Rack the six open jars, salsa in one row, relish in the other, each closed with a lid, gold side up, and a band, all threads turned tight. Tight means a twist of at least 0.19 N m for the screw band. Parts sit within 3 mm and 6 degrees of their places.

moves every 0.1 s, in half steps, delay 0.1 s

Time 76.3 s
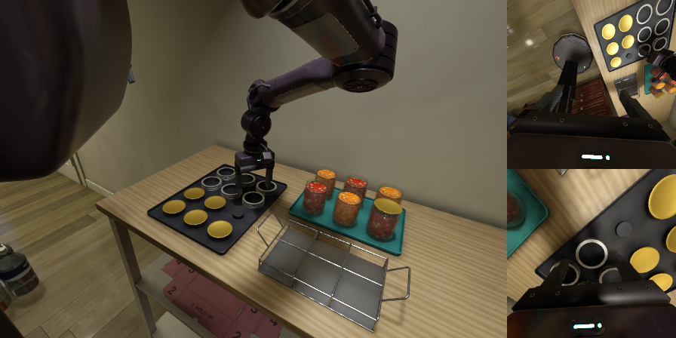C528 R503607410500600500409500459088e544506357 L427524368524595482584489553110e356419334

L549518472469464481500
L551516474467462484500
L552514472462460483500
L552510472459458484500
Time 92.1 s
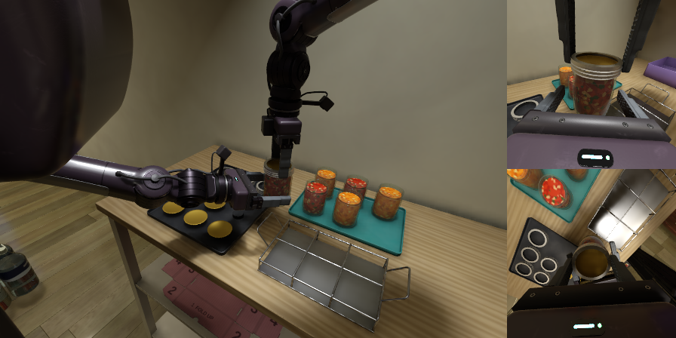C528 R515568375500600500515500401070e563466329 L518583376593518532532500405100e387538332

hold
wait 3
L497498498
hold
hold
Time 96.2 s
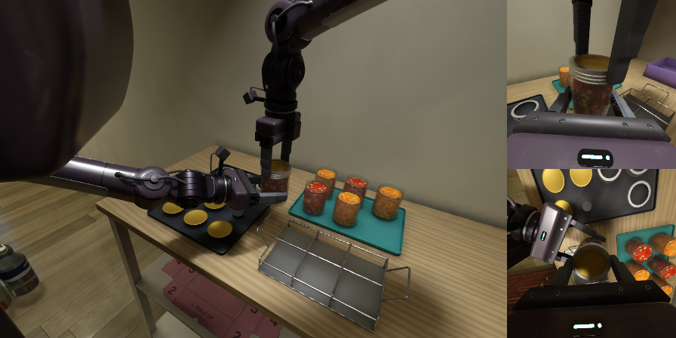C528 R514569375500600500569500572070e563469330 L517583376593517532532500405069e387539331

R498496499500594500500
R500496497500578500500
R500496497500566500500
R498496499501558498500
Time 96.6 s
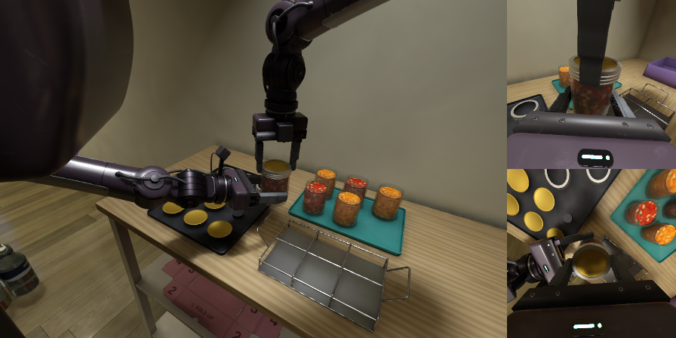C528 R514569375500600499599500513070e563469330 L517583376593517532532500405069e387539331

R497496498501552498500
R500496497501544498500
R500496497500528500500
hold
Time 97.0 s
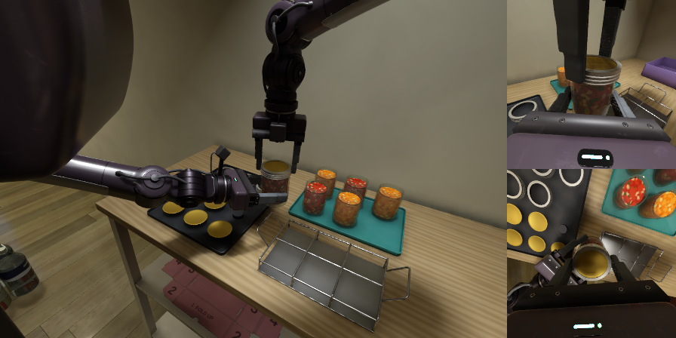C528 R514569375500600500598500479071e563469330 L517583376594517530530500405069e387538332

hold
hold
L498498499500494500531
hold
hold
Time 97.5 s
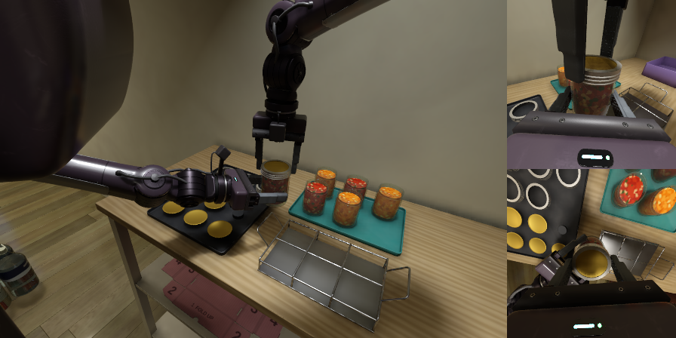C528 R514569375500600499597500477071e563469330 L517583376594518530531500405069e387538332

R497496498
hold
hold
hold
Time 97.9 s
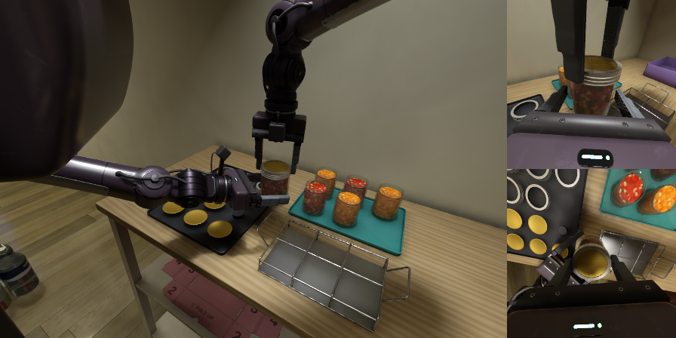C528 R514569375500600499597500476071e563469330 L517583376593518532532500405097e387539331

hold
hold
hold
L480498490
R499496494 L456496481
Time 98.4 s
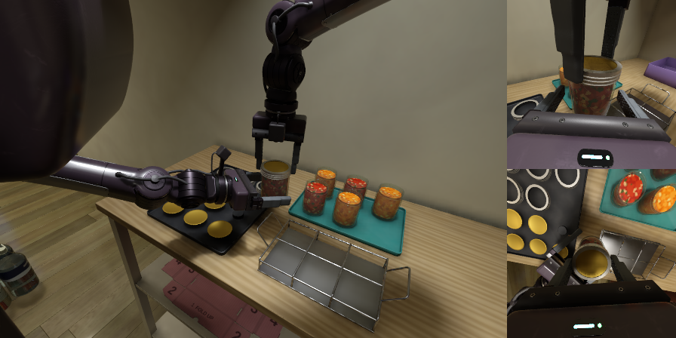C528 R514569375500600499597500476071e563469330 L517583376593518532533500406100e387539331

R501494488502496501500e500496490 L427496474
R505494481502488501500e501484483 L404496464
R516494467501478498500 L385496456
R528496448498470499500 L377496453e386484478
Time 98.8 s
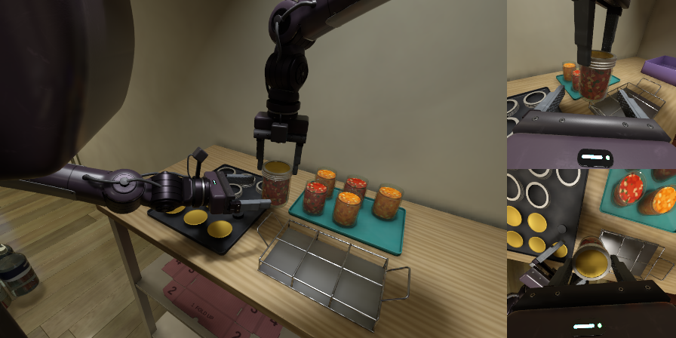C528 R515569374499600500598501480071e563467328 L503582371593518533533500406100e371540329

R537496433500466500500 L374496451e387472473
R548496418500462500500 L374496451e391466464
R554496408500464500500 L373496452e397460456
R552496406500470500500 L374496453e404452451
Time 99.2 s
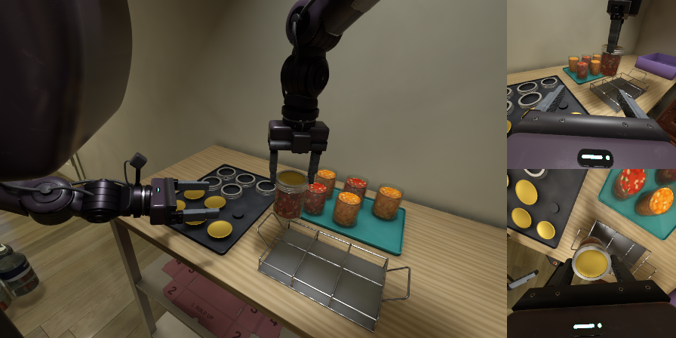C528 R523569360500600500600500506071e560451317 L475582362593518533533500406100e344534323

R546502417500480500500 L385498456e417450454
R538508431498488499500 L400498463e436454458
R531516450 L427498474e454464467
R520522467 L455498483e473476479
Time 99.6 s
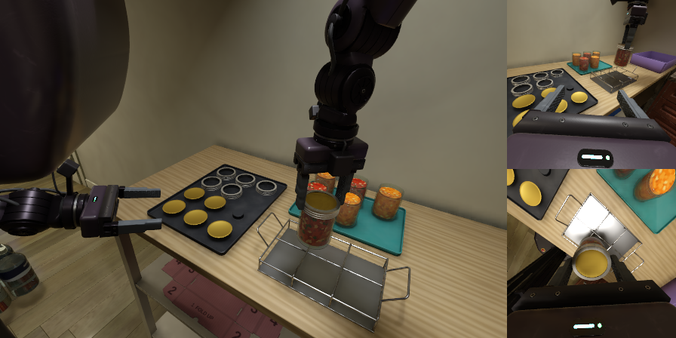C528 R533571342500600500598500522071e554437308 L449581352593518533533500406100e326523312

R509518482 L479500491
R505510491 L494500495
hold
hold
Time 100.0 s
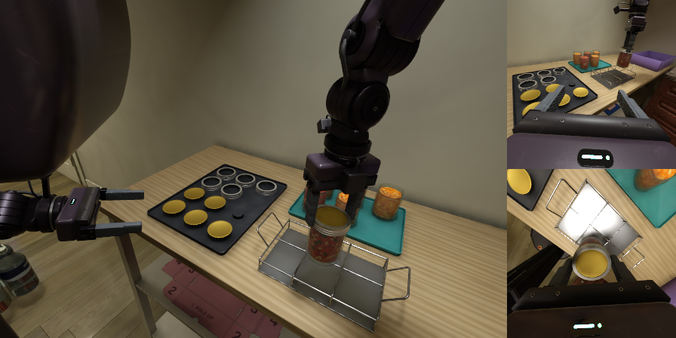C528 R537575337500600499597500522071e554438309 L443581351593518532533500406100e322520309

R495496496
hold
hold
hold
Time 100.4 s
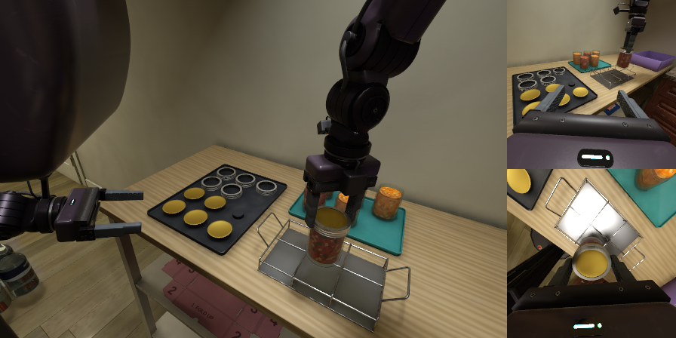C528 R536575337500600499598500522071e554438309 L443581350593518532533500406100e322520309

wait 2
R497498498
R497504498
R498514499
R500524497
